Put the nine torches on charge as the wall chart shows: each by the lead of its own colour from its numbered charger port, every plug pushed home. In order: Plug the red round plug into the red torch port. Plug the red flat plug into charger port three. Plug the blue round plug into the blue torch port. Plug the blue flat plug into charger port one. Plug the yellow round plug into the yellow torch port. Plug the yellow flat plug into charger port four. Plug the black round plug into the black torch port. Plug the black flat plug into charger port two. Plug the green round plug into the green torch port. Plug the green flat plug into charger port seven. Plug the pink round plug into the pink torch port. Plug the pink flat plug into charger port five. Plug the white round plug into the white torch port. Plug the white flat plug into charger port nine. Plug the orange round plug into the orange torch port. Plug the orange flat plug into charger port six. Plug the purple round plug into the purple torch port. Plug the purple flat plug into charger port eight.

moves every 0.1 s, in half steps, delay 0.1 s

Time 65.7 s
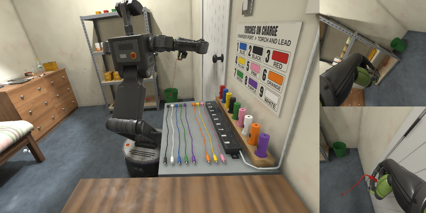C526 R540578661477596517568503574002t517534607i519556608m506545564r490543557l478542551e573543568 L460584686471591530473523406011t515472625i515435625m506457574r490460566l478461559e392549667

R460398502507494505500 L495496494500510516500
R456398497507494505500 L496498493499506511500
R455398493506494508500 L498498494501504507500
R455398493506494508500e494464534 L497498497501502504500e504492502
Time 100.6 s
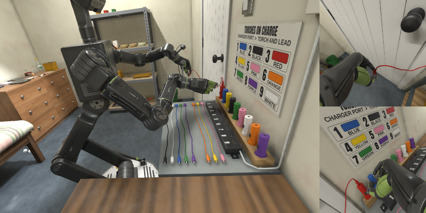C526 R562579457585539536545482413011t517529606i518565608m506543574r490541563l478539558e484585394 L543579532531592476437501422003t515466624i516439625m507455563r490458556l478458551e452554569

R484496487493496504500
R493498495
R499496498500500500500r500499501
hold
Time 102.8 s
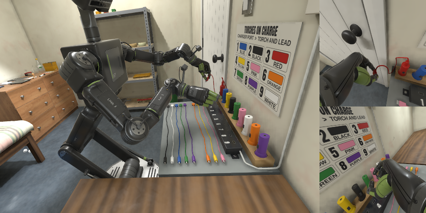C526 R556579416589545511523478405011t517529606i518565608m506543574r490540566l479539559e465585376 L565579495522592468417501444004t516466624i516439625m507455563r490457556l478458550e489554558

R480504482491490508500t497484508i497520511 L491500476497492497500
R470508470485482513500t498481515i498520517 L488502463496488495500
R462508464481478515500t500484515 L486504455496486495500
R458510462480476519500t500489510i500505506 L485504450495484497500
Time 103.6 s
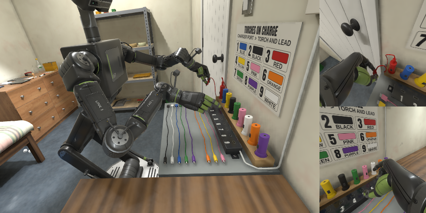C526 R544583406574564520551466421048t516504625i515590626m506543574r490540566l479539559e454579354 L561581481533589467428501431004t516466624i516439625m507455563r490457555l478458550e495560545

R461510465478476518500 L486506452495484497500e516512450
R461510465477476519500 L486504452493484495500e515514449
R461510468478476521500 L485506453493482495500e511516447
R461510468480476519500 L485506453495482494500e510514446
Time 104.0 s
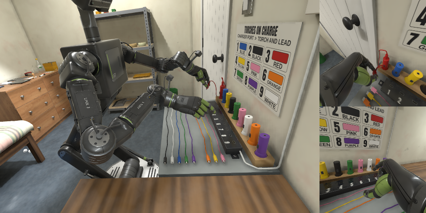C526 R535586398561577520569462438049t515503625i515590625m506543574r490540566l479539559e446569341 L559582470539586467437499422004t515466624i516439625m507455563r490457556l478458550e498563535

R461508465478476518500 L486506452495484494500
R462510466478476518500 L486506452493484495500
R461510468478476518500 L486506455493484495500
R461510468480476519500 L486506455493484495500
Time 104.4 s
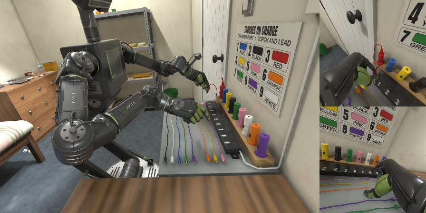C526 R526589391546587517583465457048t515503625i515590625m506543574r490540566l479539559e438558331 L556584460546583469447498415004t515466624i516439625m507455563r490457555l478458550e499566523

R462510469480474519500 L486506455493484495500
R462510469478474518500 L486506452493484495500e507494445
R462510469478476518500 L486506452493484495500e530448457
R462512469478476518500 L489504455495482494500e534434459
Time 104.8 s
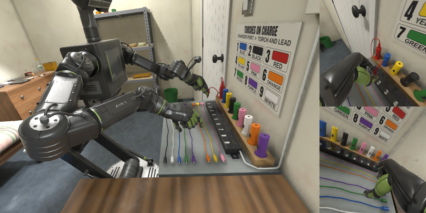C526 R517593383531595510594472479048t515503625i515590625m506543574r490540566l479539559e429547326 L553585449553580471458495410004t515466624i516439625m507455563r490457555l478458550e500568510

R462512469478476518500 L489504458495482497500e523446453
R460512471477476519500 L490506456493484498500e508472447
R460510471478476521500 L495506460492484496500e498488444
R460512471480476519500 L513514469491478495500e494490445
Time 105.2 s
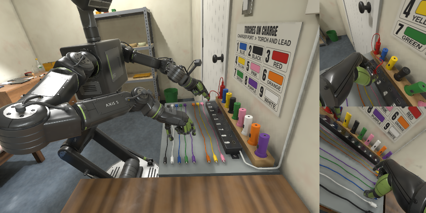C526 R509596376517599498599483500048t515503625i515590625m506543574r490540566l479539559e423539323 L552587439559577475470493405004t515466624i516439625m507455563r490457555l478458550e504557501

R462512469478476518500 L533518478490470490500e493486444
R462512469478476518500 L540520485490470490500e487498443
R460512471478476518500 L534522491491474492500e479516450
R467510478481480515500 L519522498493484495500e479524465
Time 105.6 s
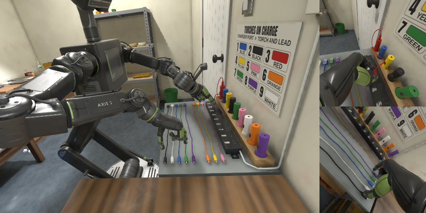C526 R500599369504599484598499519048t515503625i515590625m506543574r490540566l479539559e418534322 L558591433567572482488487402004t515466624i516439625m507455563r490457555l478458550e502556489

R476506486488486510500 L506518501497492497500e483520480
R486502493494494505500 L501508504499496498500e491512492
R496500498497498503500
R498498501
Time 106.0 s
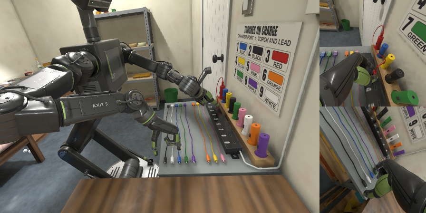C526 R494601364499597475595509530048t515503625i515590625m506543574r490540566l479539559e415532322 L561595433570570486497484401004t515466624i516439625m507455563r490457555l478458550e499559484

L498498501
hold
hold
R498498504
R499498506 L498498504
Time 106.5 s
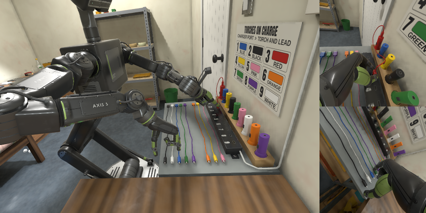C526 R494601364498597475595510530048t515503625i515590625m506543574r490540566l479539559e415532322 L561595433570570486497484401004t515466624i516439625m507455563r490457555l478458550e499560484

R499498506
L498498504
hold
hold
L495502504499496498500
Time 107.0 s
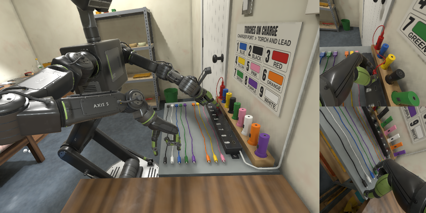C526 R494601365498597475595510530048t515503625i515590625m506543574r490540566l479539559e416532322 L561595433570570486496484401004t515466624i516439625m507455563r490457555l478458550e499560484

L494506505500494497500
L495508504
L498506504
L499504508
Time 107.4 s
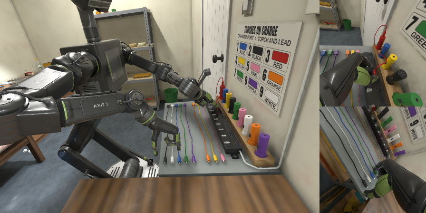C526 R494601365498597475595510530048t515503625i515590625m506543574r490540566l479539559e416532322 L560596434572569488499484401004t515466624i516439625m507455563r490457555l478458550e498561483

hold
L498502504510498500500
L499502498518498500500
L498502494521500501500
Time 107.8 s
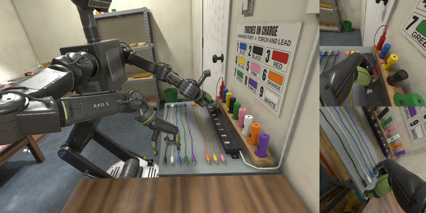C526 R494601365498597475595510530048t515503625i515590625m506543574r490540566l479539559e416532322 L560597434572569492499489401004t517466624i516440625m507455563r490457555l478458550e498561483

L499502493520500499500t498485495i503516494
R500498503 L500502497513500500500
hold
hold
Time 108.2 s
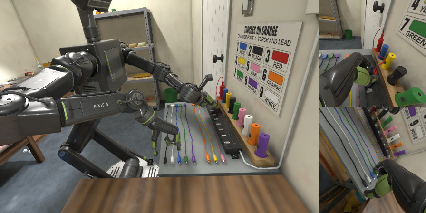C526 R494601365498597475595510530048t515503625i515590625m506543574r490540566l479539559e416532322 L560597433572569500500500400004t517466624i516440625m507455563r490457555l478458550e496559476

hold
L498504501506500501500t500475490i505526488r500500501l500501501
L497506500510500500500t502463481i507536479
L497508500t502462480i508537478
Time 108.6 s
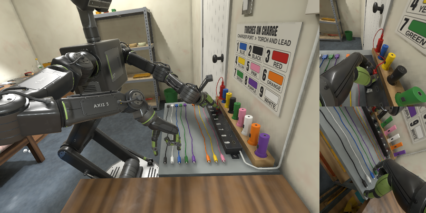C526 R495601365498597475595510530048t515503625i515590625m506543574r490540566l479539559e416533322 L560597433572569501500502400003t517466624i516440625m507455563r490457556l478458551e495559475

L498512501l501500500
L500516500t502463481r500499499
L500518500
L500522500
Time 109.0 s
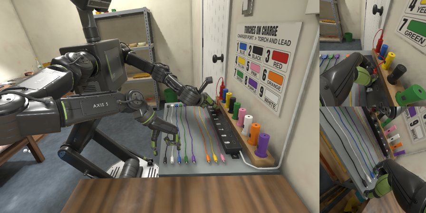C526 R494601365498597475595510530048t515503625i515590625m506543574r490540566l479539559e416533322 L560598433573568503500504400002t517465624i516440625m507455563r490457556l478459551e494559473

L500524500
L498526501t504462479i507536479
L501522502
hold
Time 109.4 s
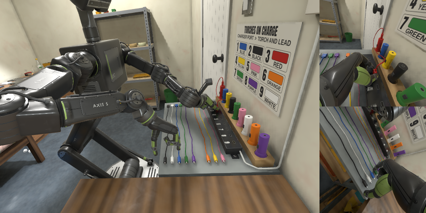C526 R494601365498597475595509530048t515503625i515590625m506543574r490540566l479539559e416533322 L560599432573568503500505400002t518464624i516439625m507455563r490457556l478459551e493560472

hold
L501518504
hold
hold
R501506502 L501510504t501472487i505530486
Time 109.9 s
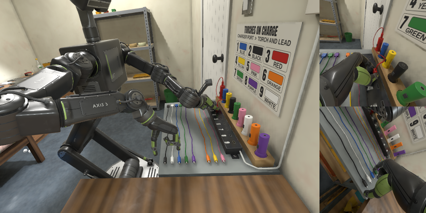C526 R494601365498597475595509530048t515503625i515590625m506543574r490540566l479539559e416533322 L560600432573568503499505400001t519463623i516438625m507455563r490457556l478459551e493560472

R501516502 L501506504t500490497i501511497e502492499
R502522499 L501504504t500501500i500499500
R499524496 L498502504498500504500t500503500i500497500
R497516484 L485494504496500511500i500497500
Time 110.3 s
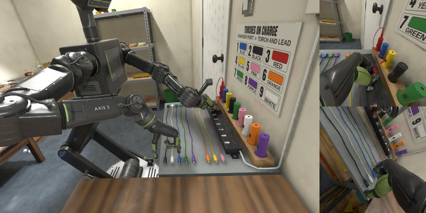C526 R494605364498597475595510530048t515503625i515590625m506543574r490540566l479539559e416533322 L560600432572569503499504400004t519465624i516437625m507455563r490457556l478459551e494559473

R497506471 L471480503497502518500
R495498463 L465472505501508523500i500501500e526474528
R494498461 L468472508505514525500t499503500i500501500m500501504r500502503l500500502e540440529
R495498465 L473478517512518521500t497504501m500502507r500501503l500501503e538434528
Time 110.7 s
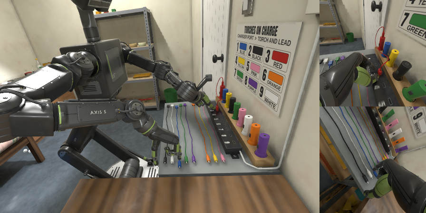C526 R494606358498597475595510530049t515503625i515591625m506543574r490540566l479539559e414531322 L554597433562578500495504400006t519467623i516435625m507455563r490457556l478459551e497557477

R496498473 L478482521517520514500t497504501i499499500m499502507r500502506l501502506e529440520
R497498484i500499500 L481486521520520512500m499502504e520452518
L481484521521522513500m500500502l500500503e516456516
L481484521521524516500t499501500m500500502r500500502l500500502e514460517
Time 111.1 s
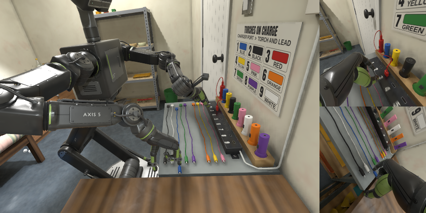C526 R493607353498597475595509530048t515503625i515590625m506543574r490540566l479539559e410528322 L549594437554584502479515403009t516471624i515435625m506458571r490459562l479461557e504545483

L481484521521524516500r500500502l500500502e512460518
L482484522521524516500m500499502r500500502e510466512
L482484520523522515500r500500502e507470515
L484486516519520513500e505476509
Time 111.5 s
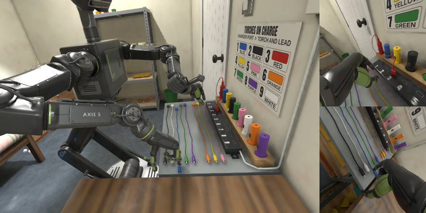C526 R493606353498597475595509530048t515503625i515590625m506543574r490540566l479539559e410528322 L545591441545589507460527413010t515471624i515434625m507458572r490459564l478461559e507536487

L486492514513516510500m500499501r500501501e504484505
L492490509507508505500
hold
L498498501
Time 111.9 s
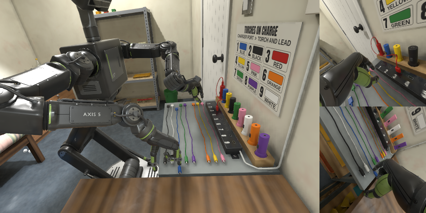C526 R493607353498597475595509530048t515503625i515590625m506543574r490540566l479539559e411528322 L543590443540591511450532419011t515471624i515434625m507457574r490460566l478461559e508532490

L498498501500500500500
Rt500501498i500497496
R498492504t501508493i501488482 L494500505505504503500
R498486504t501511484 L488504507509508508500
R501482504t500510484i501491488 L480506511516514513500
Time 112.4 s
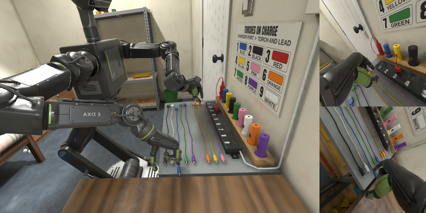C526 R493606353498597475595510530042t515507622i515583620m506543574r490540566l479539559e410527322 L543590444539591512449532420011t515471624i515434625m507457574r490460566l479461559e508532490

R504482505499504498500t500509489i501491497 L473508514520520518500
R507490502500508497500t501510496i501488500 L471510516521520519500
R508498501500510497500t502511499i501495500 L471510516522520521500
R510504500500510497500t501509500i500495500 L472510513524520519500e499488493
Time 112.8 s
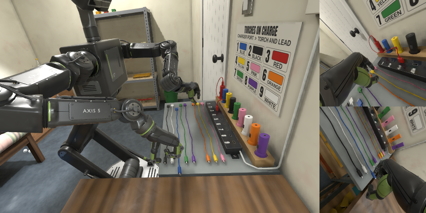C526 R494604353498597475596509527021t516520607i517570608m506543574r490540566l479539559e411527322 L538592446531593520436536432011t515471624i515434625m507457574r490460566l479461559e508531491

R510504500499510496500t500500499i501496498m500500499r500500499 L472510513522522518500
R507502499499512496500t499496500i500498500m499500500r501500500 L469510513521522519500
R508502501499512496500t500500499m500500501r500500501 L470508514522520521500
R508504501500510497500m500500501r500500501 L471512516524520519500
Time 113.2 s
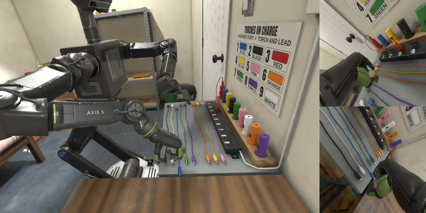C526 R497605352499597475598506519014t517525606i518565607m506543574r490540566l479539559e412530322 L531595449522592532421536450011t515471624i515434625m507457574r490460566l479461559e509529491

R510504500500510497500i500499500 L470512514524520519500
R510504500499512496500t500506498i501492497m500500498r500500498l500500499 L469512513521520519500
R510504500499512496500t500501501i500499500m500501500r500500499l501500500 L470512514521520519500
R507502499499510496500i500502501 L470512514522520521500
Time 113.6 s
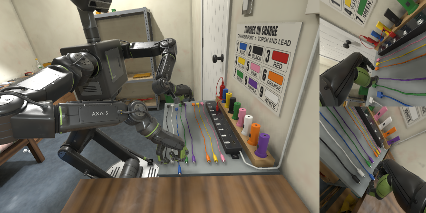C526 R499606352499597475599504511010t517528605i518563607m506543574r490540566l479539559e415532322 L525597453515588545410531469011t515471624i515434625m507457574r490460566l479461559e508529490

R507502499499510496500i499504501m500500501r500500501l500500501 L470512514524520519500e498510494
R508504501500512497500 L470510514522520518500
R510504500500512497500 L470512514521520519500
R510504500499510496500 L470514514522522521500
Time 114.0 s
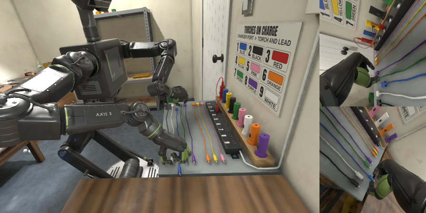C526 R501607351499597475600501502011t517529607i517565608m506544574r490540566l479539560e417534322 L519600456511581558403522488011t515471624i515434625m507457574r490460566l479461559e508530490

R508502501499510496500 L470512514521520519500
R506500501500510497500 L475508510517516514500
R506500501500506497500 L481506508513512510500e498512494
Le500508500
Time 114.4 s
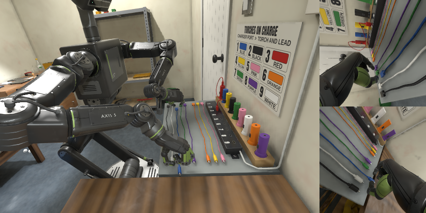C526 R503608351500597475600499495011t517529607i517565608m506543574r490540566l478539560e419537323 L513602459510573568401509504011t515471624i515434625m507457574r490460566l479461559e508530488

hold
hold
hold
R497498500 L497500500
R496498495498498501500 L497504497498500501500
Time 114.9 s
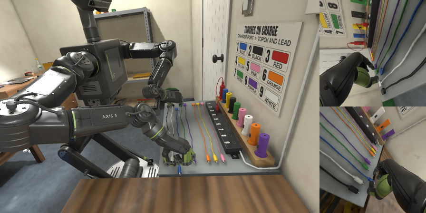C526 R504609351500597475600498494011t517529607i517565608m506543574r490540566l478539560e419537323 L512603459510571570401507507011t515471624i515434625m507457574r490460566l479461559e508532488

R496502493498496501500 L496508495
R496504493500494500500 L496510493
R496512495 L496518495e495522491
R496518498500498500500 L499522498e497528500
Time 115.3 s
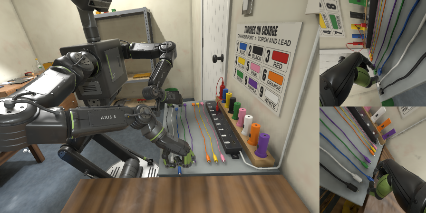C526 R503609349500597475600499496011t517529607i517565608m506543574r490540566l478539560e418536323 L511605458509571570400506507011t515471624i515434625m507457574r490460566l479461559e507533487

R498518501 L498522501e497524500
R500514503 L500516503e497520500
R500506503 L497510503
hold
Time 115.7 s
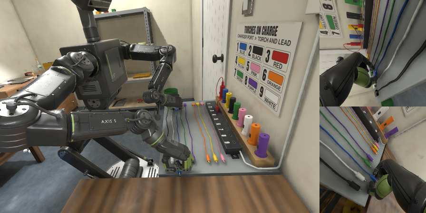C526 R503613349501597475600499497010t517529606i518565607m506543574r490540566l478539560e419537323 L511609457510571570400506507010t512471624i515434625m507457574r490460566l479461559e507538487

Rt501500500i500500501 Lt504502501
Lt505502501
Rt501505500i501496501 Lt505497501i501505500
Lt504497501
Ri500496500 Lt504496501i501506500
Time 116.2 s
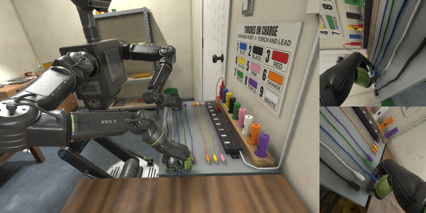C526 R503613349501597475600498497007t518531606i518563607m506543574r490540566l478539560e419538323 L511609457510571570400507507010t511470624i515435626m507457574r490460566l479461559e507538487

Ri500496500 Lt504494500i501507500
Ri500496501 Lt504493500i501508500
Rt500502501i500496501 Lt503492499i501509499
Rt500503501i500496501 Lt503497499i501507498
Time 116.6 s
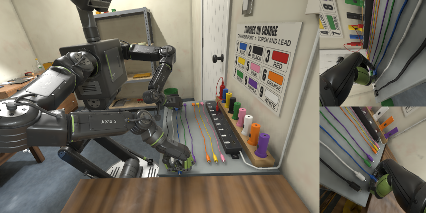C526 R503613349501597475600498497002t518534606i518559607m506543574r490540566l478539560e419538323 L511609457510571570401507507005t512467625i515437627m507457574r490460566l479461559e507538487

Rt500499500i500499500 Lt504493498i502511497r500500499
Rt501502498i501498498m500500498r500500498l500500498 Lt504489496i502515495m500500497r500500497l500500498
Rt501504497i501496497m500500497r500500497l501500497 Lt504487496i503517495l501500497
Rm500500497 Lm500500497r500500497
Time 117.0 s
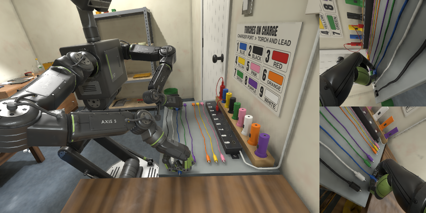C526 R503613349501597475600498497001t518534605i519558607m506543573r490540565l478539559e419538323 L512609457510571570401508507003t512465624i515438627m507456572r490460564l478461558e507538487

Rt500505499i500495499m500500497r500500497l501501497 Lm500500497r500500497l501499498
Rm500500497r500500497 Lm500500497l501500498
R497500503i501495499m500500497l501501498 L497506505m500500497r500500497l500500498
R497498503t501505498m500500497r500500497l500500498 L497502505
